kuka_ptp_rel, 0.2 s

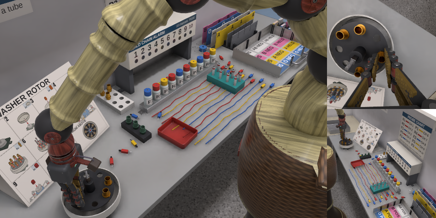R joints -33 41 30 71 0 38 23, 591 358 114, 0 0 -100, -17 99 0, 15. Torso joints 411. Base. Camera 175 729 871, 29 -70 -65, -93 -38 0

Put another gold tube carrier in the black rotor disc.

PTP_REL {A1 -0.07, A2 0.76, A3 0.27, A4 -0.32, A5 -0.11, A6 -0.87, A7 -0.11}
GRIP(8.3)
